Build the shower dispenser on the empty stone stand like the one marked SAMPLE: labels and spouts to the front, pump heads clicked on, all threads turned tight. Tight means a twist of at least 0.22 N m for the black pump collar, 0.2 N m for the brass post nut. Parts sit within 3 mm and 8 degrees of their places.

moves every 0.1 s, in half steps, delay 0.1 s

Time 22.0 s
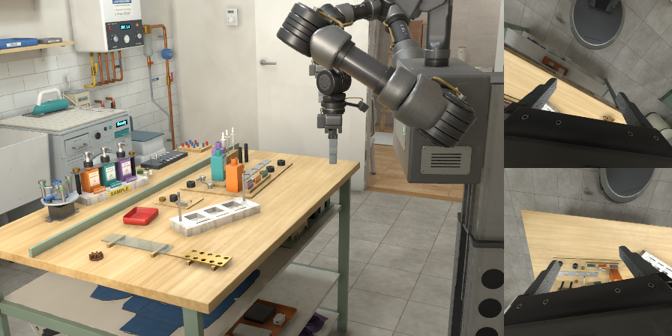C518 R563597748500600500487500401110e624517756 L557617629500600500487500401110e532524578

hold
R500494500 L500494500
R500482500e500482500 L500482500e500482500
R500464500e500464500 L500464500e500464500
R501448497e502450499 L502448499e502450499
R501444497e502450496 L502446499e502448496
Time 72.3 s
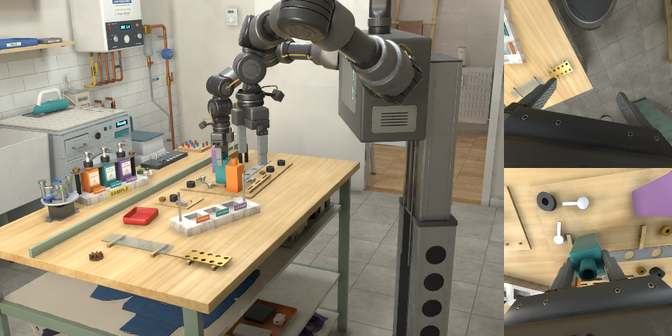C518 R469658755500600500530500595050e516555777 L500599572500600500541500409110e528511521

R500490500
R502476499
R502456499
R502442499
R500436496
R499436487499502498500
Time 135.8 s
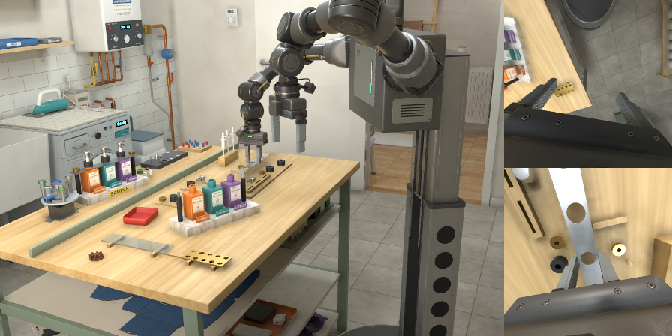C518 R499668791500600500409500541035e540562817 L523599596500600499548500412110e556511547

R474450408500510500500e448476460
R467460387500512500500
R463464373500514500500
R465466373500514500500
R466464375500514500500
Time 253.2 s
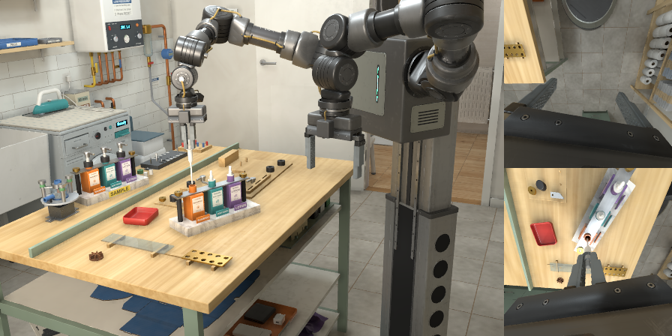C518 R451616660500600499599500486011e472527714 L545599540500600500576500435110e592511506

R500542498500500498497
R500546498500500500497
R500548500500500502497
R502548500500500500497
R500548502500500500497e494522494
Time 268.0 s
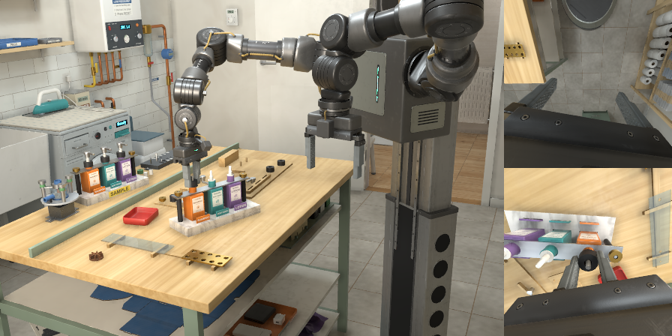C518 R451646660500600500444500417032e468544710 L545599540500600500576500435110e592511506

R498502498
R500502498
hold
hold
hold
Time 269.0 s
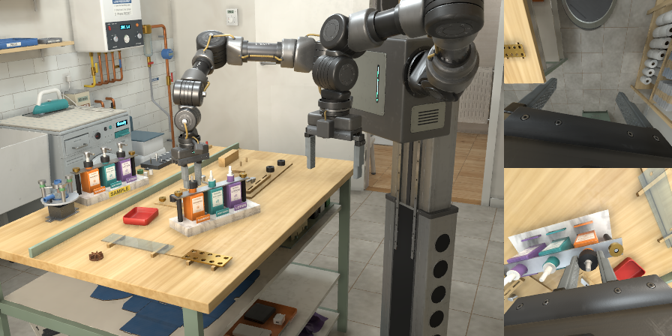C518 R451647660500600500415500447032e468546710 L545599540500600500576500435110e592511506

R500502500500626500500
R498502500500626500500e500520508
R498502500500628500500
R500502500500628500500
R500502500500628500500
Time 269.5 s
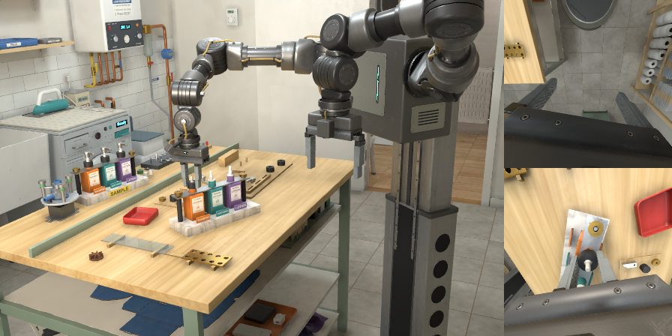C518 R451647660500600500414500551032e468552712 L545599540500600500576500435110e592511506

R500502500500628500500e502508504
R500502502500628500500e500498502
R500502500500628500500
R500502500500628500500e500498500 Le502502498
R500502500500628500500
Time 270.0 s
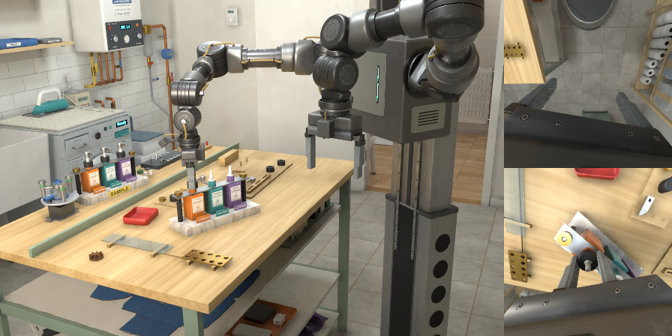C518 R451647660500600500506500600032e468554713 L545599539500600500576500435110e592511506

R500502500500628500500e498500500
R500502500500628500500e500498500
R500502500500626500500
R500502500500628500500e500498500
R500502500500628500500
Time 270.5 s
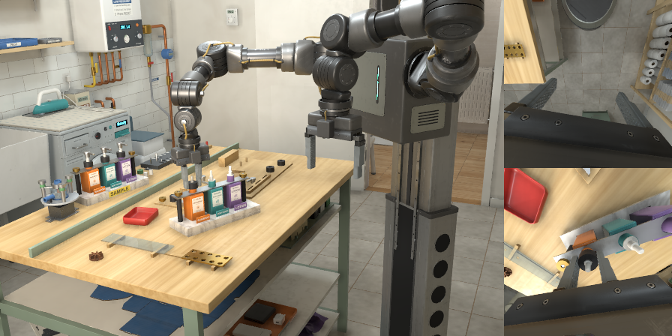C518 R451647660500600500591500541032e468554713 L545599539500600500576500435110e592511506

R500502500500628500500e500500500
R500502500500628500500e502498500
R500502500500628500500
R500502500500628500500e498496500
R500502500498626500500
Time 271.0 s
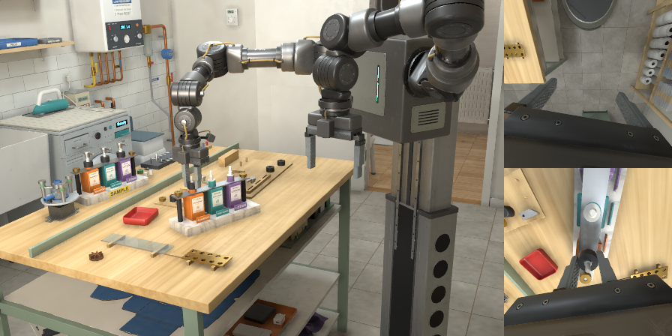C518 R451648660500600500578500438032e468554713 L545599539500600500576500435110e592511506

R500502500500610500500e500502500
R500502498500586500510
R500502498500550500500
hold
hold
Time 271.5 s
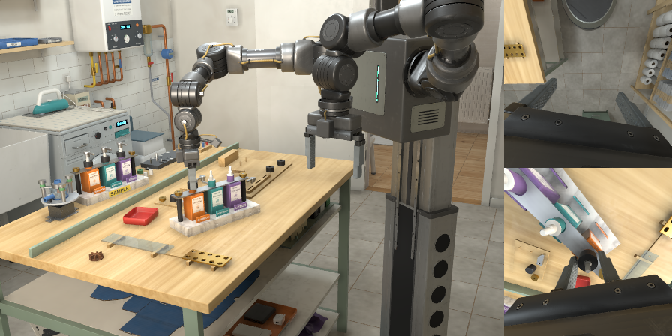C518 R451648660500600500518500402038e468555713 L545599540500600500576500435110e592511506

R500498500500492500500
R500496502500452500500
R500492500500406500500
R498494500500380500500e498476496
R500496500500372500500
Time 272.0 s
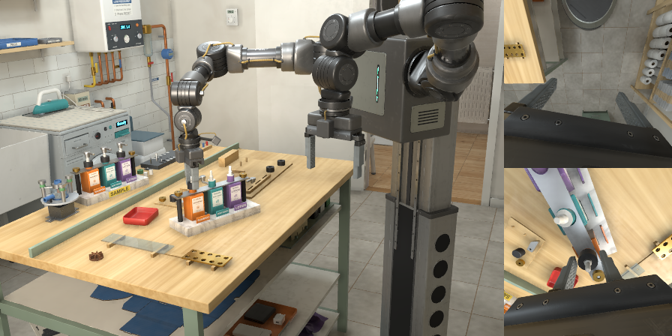C518 R451647660500600500555500416042e468554713 L545599540500600500576500435110e592511506

R500500500500372500500
R500500500500372500500e501476490
R500500500500374500500
R500498500500374500500
R500498500500374500500e500474492
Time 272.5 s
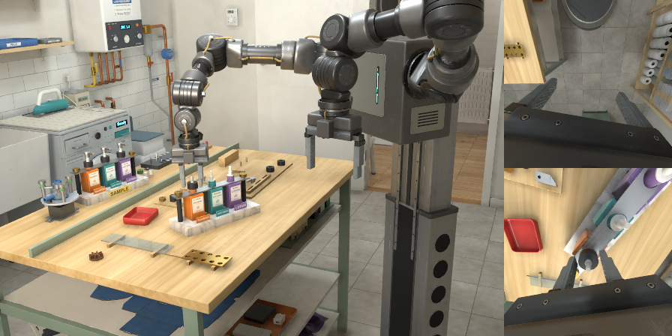C518 R451647660500600500600500510042e468549711 L545599540500600499576500435110e593511506

R500500500500372500500
R500500500500372500500
R502500500500374500500e500496498
R500498500500374500500
R500500502500374500500e500504504
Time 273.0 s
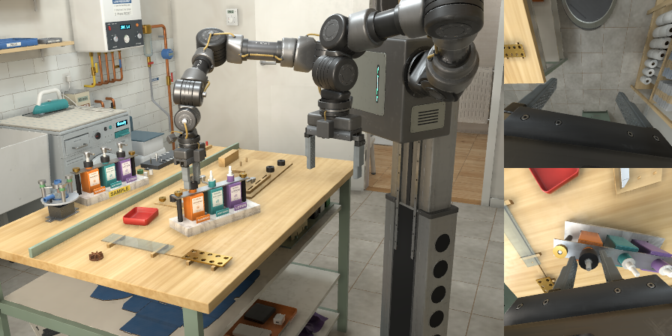C518 R451647660500600500538500593042e468544709 L545599539500600500576500435110e592511506

R500500500498372500500
R502500500498372500500e500506502
R500498498500370500500
R500500500500374500500e500502504
R500500500500374500500
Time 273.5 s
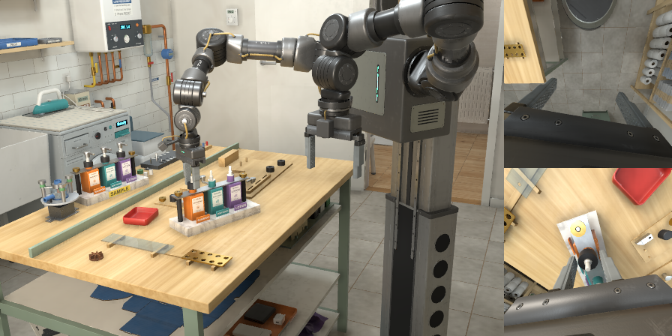C518 R451647660500600500435500576042e468544709 L545599540500600499576500435110e592511506

R500502502500374500500e500504504
R500498500498372502500
R500500502498372500500e500502500
R500498500500372500500e500502502
R502500500500378500500
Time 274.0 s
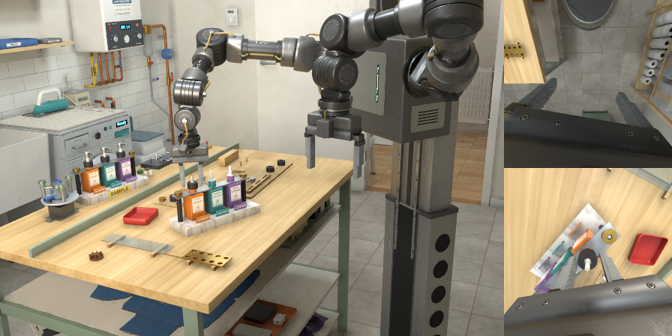C518 R451647660500600499401500488042e468544709 L545599540500600500576500435110e592511506

R500500500500392500500
R500500500500416500460
R500500500500450500460
R500500500500480500460
R500498500500496500463
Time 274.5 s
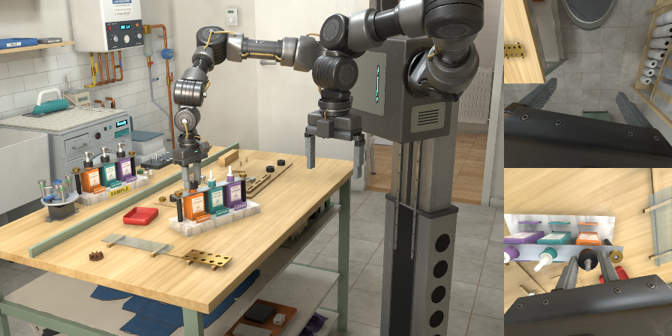C518 R451647660500600500442500419033e468542708 L545599539500600500576500435110e592511506

hold
hold
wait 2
R500500500500548500500
R500500500500598500500
R500500500500624500500
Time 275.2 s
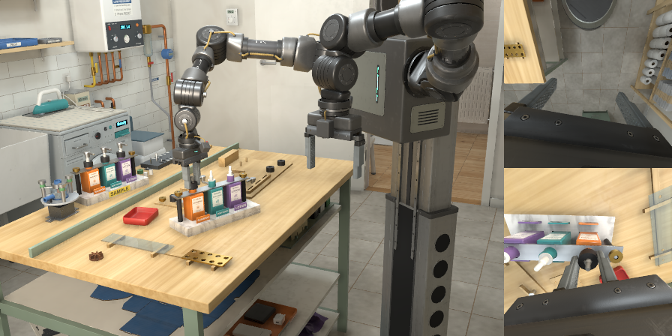C518 R451647660500600500434500424033e468543708 L545599540500600500576500435110e592511506

R500500500500626500500
R500500500500626500500e499520510
R500500500500626500500
R500500500500626500500
R500500500500626500500
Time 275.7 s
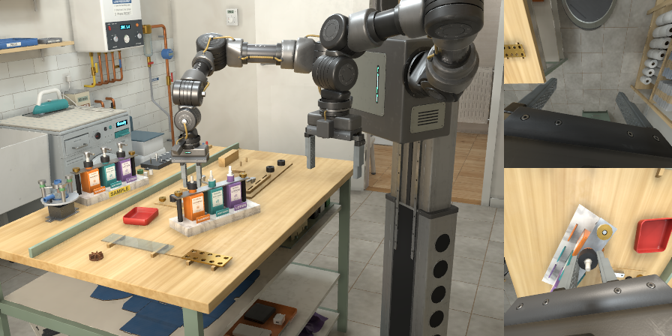C518 R451647660500600500401500511033e468549711 L545599540500600500576500435110e592511506

R500500500500628500500e500516506
R500500500500628500500
R500500500500628500500
R500500500500626500500e500508502 Le500498500
R500500500500626500500e498498500
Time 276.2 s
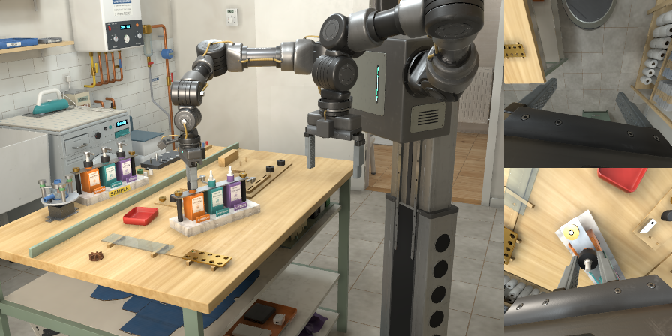C518 R451647660500600500464500593033e468554713 L545599540500600500576500435110e592511506

R500500500500626500500
R500500500500628500500e500500500
R500500500500626500500
R500500500500628500500e500498500
R500500500498626500500e500496500 Le500502500
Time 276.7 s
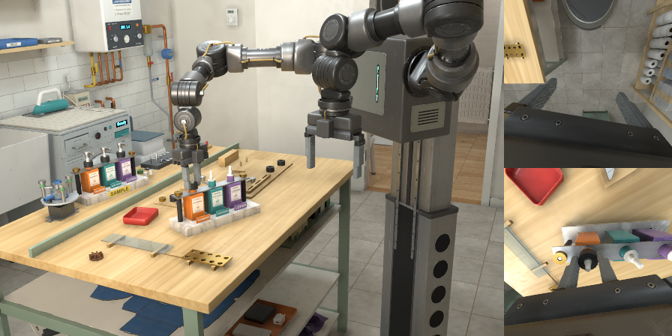C518 R451647660500600500574500568033e468554713 L545599540500600499576500435110e592511506

R498500500500628500500
R498500500500628500500e498496500
R498500500500626500500
R500500500500628500500e500500502
R500500500500628500500e500498502
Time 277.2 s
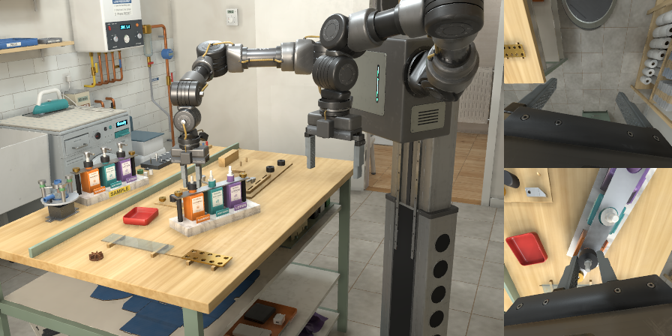C518 R451648660500600500594500467033e468554713 L545599540500600500576500435110e592511506

R500500500500624502500
R500500500500608502500e498508504
R498500500500584500510
R498500500500550500509
hold
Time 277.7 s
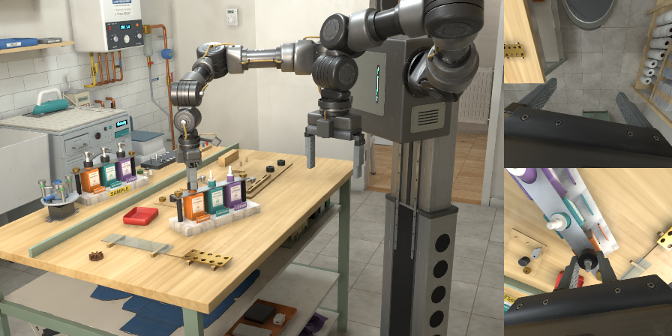C518 R451648660500600500527500404033e468555713 L545599539500600500576500435110e592511506

hold
R502498500500492500500
R502498500500452500500
R500498500500406500500
R500500500500380500500e498480494
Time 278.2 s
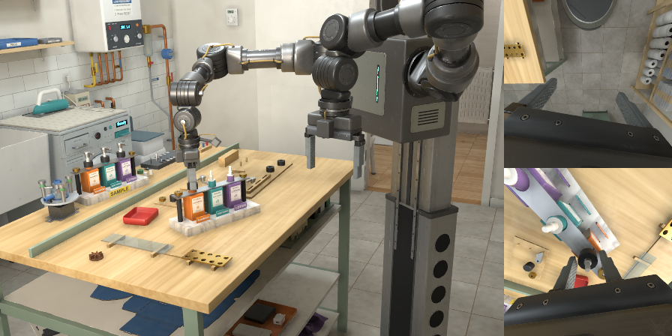C518 R451647660500600500529500404042e468556713 L545599539500600500576500435110e592511506

R500500500498372500500
R502500500500372500500e498474496
R500498500500372500500
R500500500500374500500
R500500500500374500500e501478490
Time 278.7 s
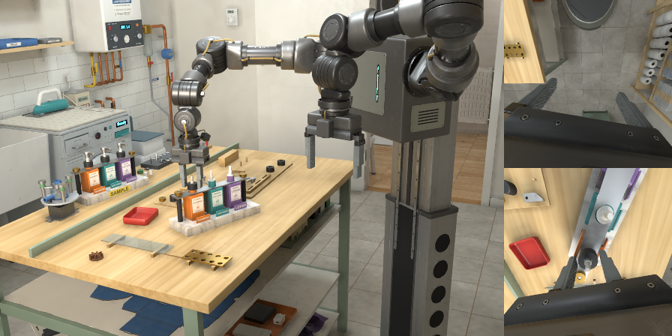C518 R451647660500600500595500469042e468550712 L545599539500600500576500435110e592511506

R500500500500372500500
R500498500500374500500
R500500500500374500500
R500500500498374502500
R500500500498372500500
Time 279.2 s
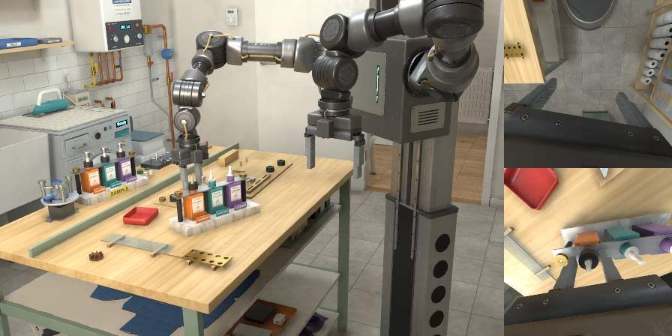C518 R451647660500600500564499577042e468546709 L545599539500600500576500435110e592511506

R500498500500374500500e500500502
R500498500500372500500
R502500500500374500500e500506508
R500500500500374500500
R502502502500374500500e500502502
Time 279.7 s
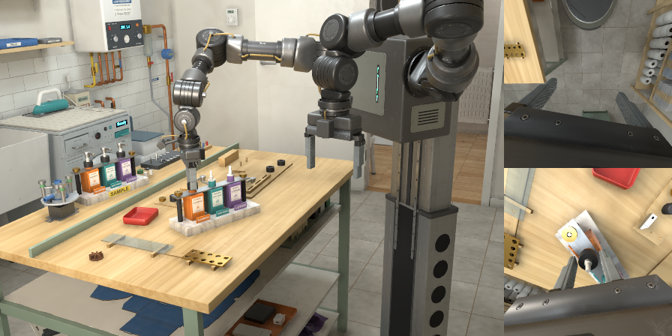C518 R451647660500600500471500596042e468545709 L545599540500600500576500435110e592511506

R500500500500372500500
R500500500500372500500e500502506
R500498500498372500500
R500500502498372500500e500504502
R500500500500374500500e500500504
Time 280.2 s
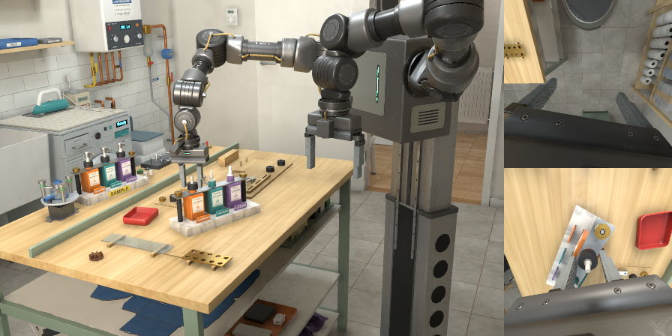C518 R451648660500600500400500508042e468545709 L545599539500600500576500435110e592511506

R500500500500378500500
R500500500500392500500
R500498498500414500460
R502500500500450500460
R500500500500480500460
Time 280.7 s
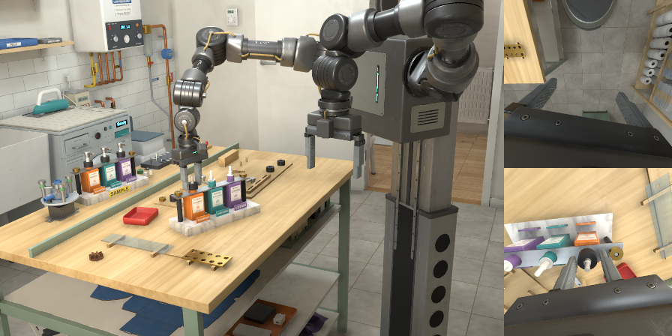C518 R451648660500600500436500423042e468543708 L545599540500600500576500435110e592511506

hold
R498500500500500500490
R498500500500500500490
R498500500500500502490
hold
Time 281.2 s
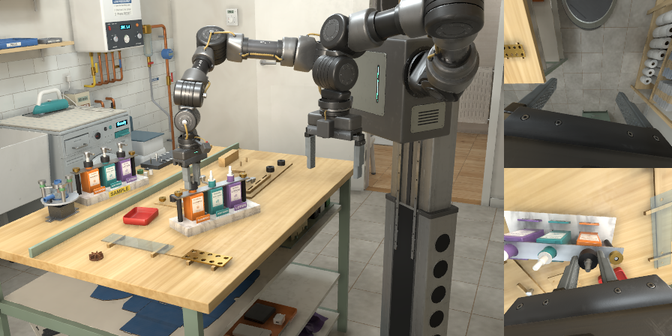C518 R451648660501600500444500417033e468543707 L545599540500600500576500435110e592511506

hold
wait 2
R498500500500550500500
R498500500500598500500
R498500500500626500500
R498500500500628500500
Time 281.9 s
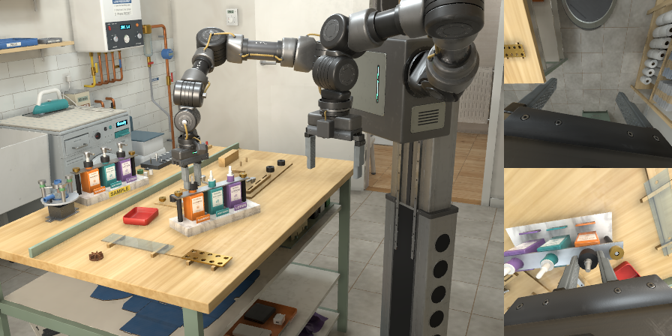C518 R451648660500600500421500438033e468544709 L545599539500600500576500435110e592511506

R498500500500628500500
R500500500500630500500e499518512
R500500500500628500500
R500500500500628500500
R500500500500628500500
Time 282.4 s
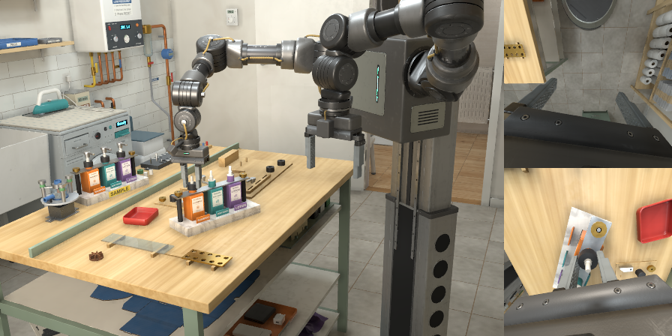C518 R451648660500600500409500541033e468550711 L545599539500600500576500435110e592511506

R500500500500628500500
R500500500500628500500e500518506
R500500500500626500500e500500500 Le500500500
R500500500500628500500
R500500500500628500500e498500500
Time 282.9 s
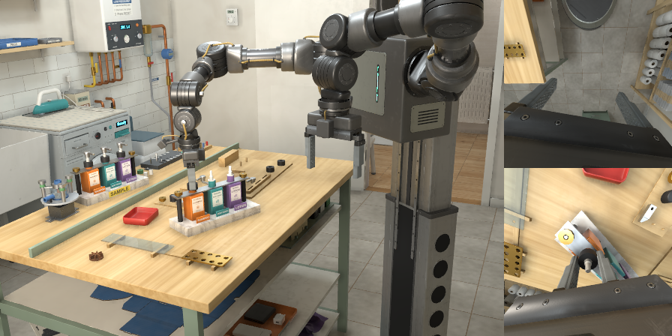C518 R451648660500600500484500599033e468554713 L545599540500600500576500435110e592511506

R500500500500628500500e498498500
R500500500500628500500
R500500498500626500500e498498498
R500500498500628500500e498498498
R500500498500626500500e500500500 Le500502500
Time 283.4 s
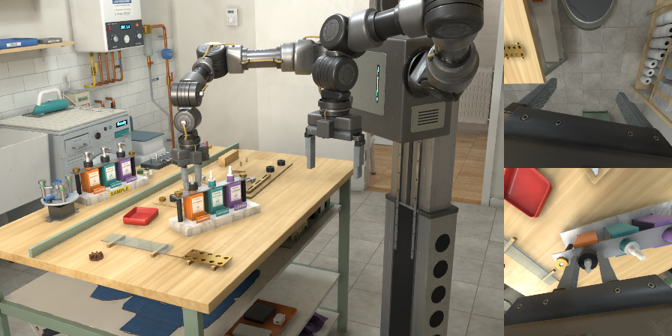C518 R451648660500600500586500550033e468555713 L545599540500600500576500435110e592511506

R500500500498628500500e500498502 Le500502500
R498500500498626500500
R498500498500628500500e500500502 Le500500500
R498500498500628500500e498500498
R498500498500624500500
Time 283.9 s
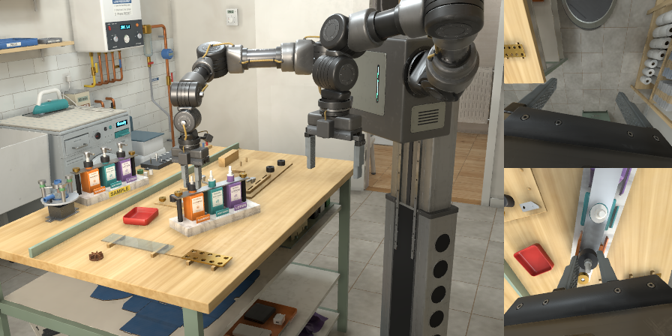C518 R451648660500600500585500447033e468555713 L545599540500600500576500435110e592511506

R498500500500610500500
R498500500500586500510
R498500500500550500509
hold
hold
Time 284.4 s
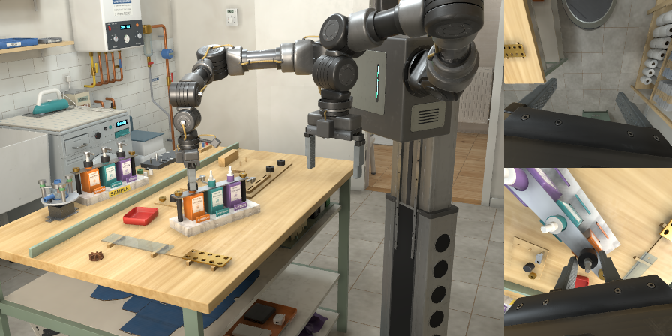C518 R451648660500600500522500402040e468557713 L545599540500600500576500435110e592511506

R502498500500492500500e498492498
R502498500498454500500e498486500
R502500500498412502500
R500500500500388502500
R500502500500382500500e498482492
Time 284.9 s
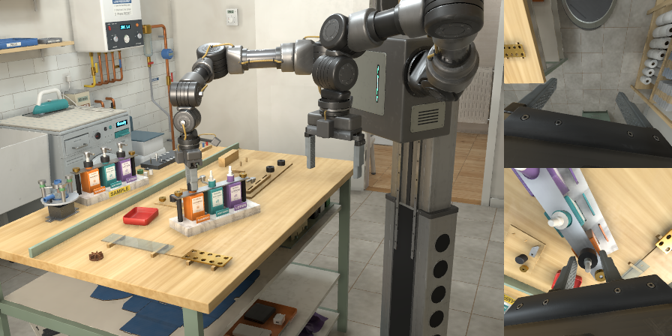C518 R451648660501600500537500407042e468555713 L545599539500600500576500435110e592511506

R498498498500380500500
R500500500500382500500
R500498500500382500500e498478494
R502500502500382500500
R500498500500380500500
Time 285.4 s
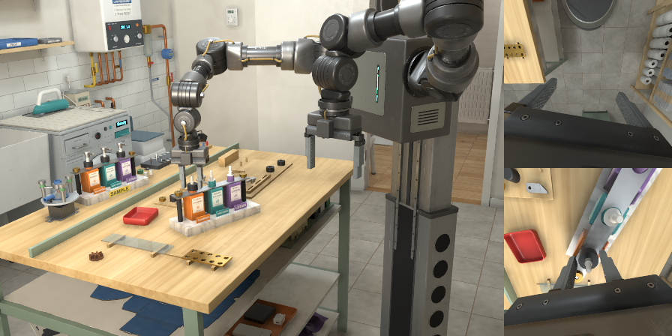C518 R451648660500600500600500491042e468551712 L545599539500600500576500435110e592511506

R502502500500382500500e501478488
R500500500500382502500
R500498500500380502500
R500498500500380500500e500492496
R500500500500380500500
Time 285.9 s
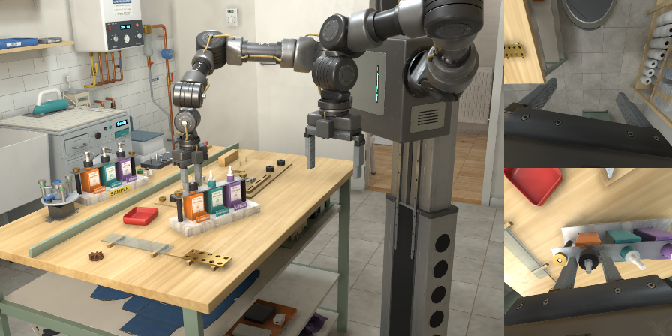C518 R450648660500600500559500581042e468546709 L545599539500600500576500435110e592511506

R500500500500382500500e500504504
R500500500500382500500
R500500502500382500500e500506500
R500500500500382500500
R500500500498398500500
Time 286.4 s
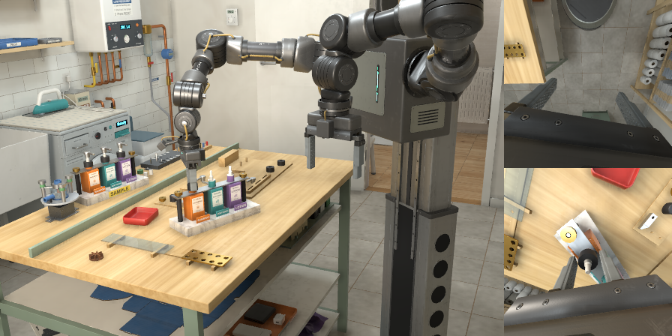C518 R451648660500600500472500596042e468545709 L545599540500600500576500435110e592511506

R500500500498422500460
R500498500500454500460
R502498500500482500460
hold
R500498502500500500500
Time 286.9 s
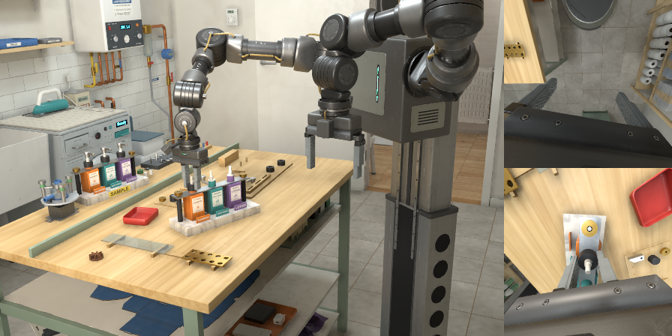C518 R451648660500600500418500557033e468544708 L545599540500600500576500435110e592511506

R500498500
hold
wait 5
R500498500500548500500
R500498500500594500500
R502498500500620500500
